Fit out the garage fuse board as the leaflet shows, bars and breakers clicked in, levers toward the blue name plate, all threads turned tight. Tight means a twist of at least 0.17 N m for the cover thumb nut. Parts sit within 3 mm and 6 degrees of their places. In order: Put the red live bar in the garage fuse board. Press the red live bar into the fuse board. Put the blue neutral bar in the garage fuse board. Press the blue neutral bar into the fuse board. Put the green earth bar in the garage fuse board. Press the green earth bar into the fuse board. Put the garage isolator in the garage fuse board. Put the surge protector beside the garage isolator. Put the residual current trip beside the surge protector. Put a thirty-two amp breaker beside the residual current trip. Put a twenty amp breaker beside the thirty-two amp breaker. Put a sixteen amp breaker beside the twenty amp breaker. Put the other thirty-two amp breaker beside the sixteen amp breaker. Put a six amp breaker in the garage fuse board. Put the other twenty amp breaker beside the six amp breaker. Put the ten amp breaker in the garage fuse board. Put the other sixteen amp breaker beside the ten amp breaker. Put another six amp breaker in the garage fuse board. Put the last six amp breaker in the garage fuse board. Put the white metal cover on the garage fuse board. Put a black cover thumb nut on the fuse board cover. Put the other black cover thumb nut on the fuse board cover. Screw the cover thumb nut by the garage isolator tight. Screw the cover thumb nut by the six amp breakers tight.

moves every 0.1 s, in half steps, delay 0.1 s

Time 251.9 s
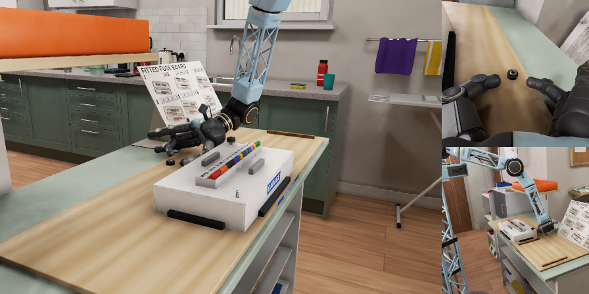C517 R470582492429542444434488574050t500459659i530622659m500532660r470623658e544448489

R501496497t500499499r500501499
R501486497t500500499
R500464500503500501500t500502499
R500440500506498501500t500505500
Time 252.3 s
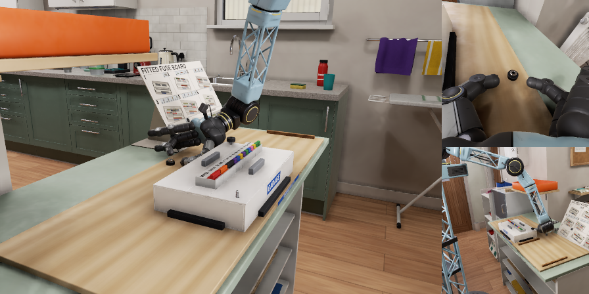C517 R470580491429542444434488574050t500458658i530625657m500532660r470625657e543444490

R500430500514494503500t500507500
R501438497523490507500t500507500
R498456497537484510500
R497478495549476514500e473434486
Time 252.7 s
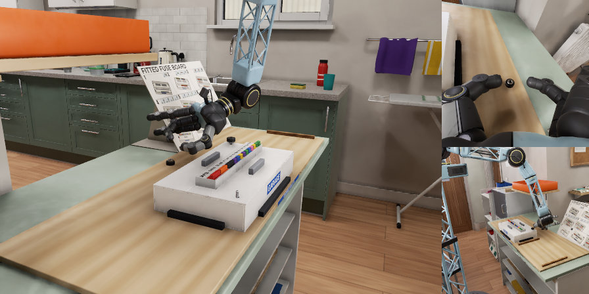C517 R470568492429546446432476569044t500465658i530625657m500532660r470625657e538426490

R496494493559470515500e472442482
R497502495563468515500
R497502495565466514500
R499504494564464512500
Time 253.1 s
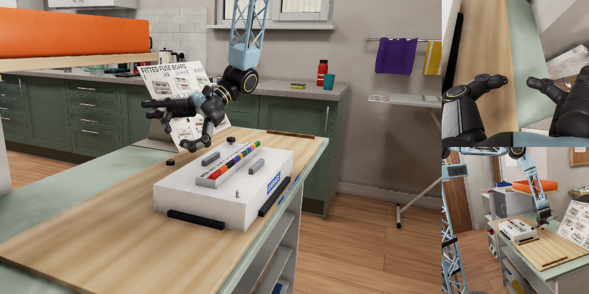C517 R469567491434559454425446539042t500466658i530625657m500532660r470625657e532416486

R497506495562460509500
R496504498561458507500
R495504496561458504500
R497504495561456504500
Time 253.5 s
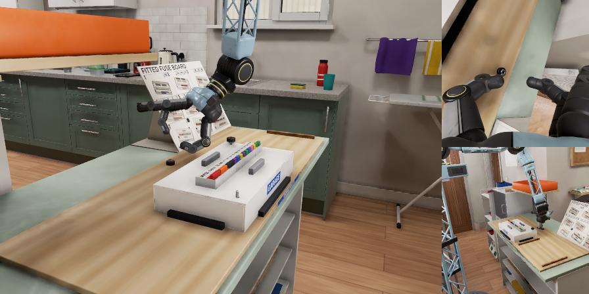C517 R469569490440572465426434491042t500466658i530625657m500532660r470625657e524408477

R496504493560454502500
R495504496558452499500
R495502496556452496500
R494504494553450495500
